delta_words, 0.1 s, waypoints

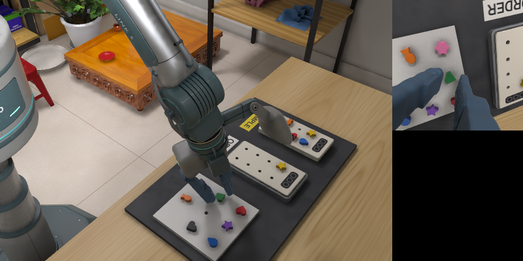R 51 612 500, 24 97 9, 90 -26 35, 23. Camera 660, 0 68 73, 100 0 0

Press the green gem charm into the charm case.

R right 4 down 12 away 1
